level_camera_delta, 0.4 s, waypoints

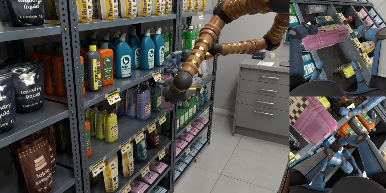R 125 364 1493, -92 34 -18, -34 -94 -7, 0, tips 0 34 122, 20 -5 174, 0 32 179, -24 -5 176. L 135 483 1381, -10 55 83, 75 59 -30, 140, tips 0 80 179, 80 0 179, 0 -80 179, -79 0 179. Camera 1581, 0 33 94, 100 0 0

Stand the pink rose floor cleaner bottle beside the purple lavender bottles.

R501498499500500500500t500500500i485505491m500500499r517505491 L501500500500500500499t500499500i500500500m500500500r500500500
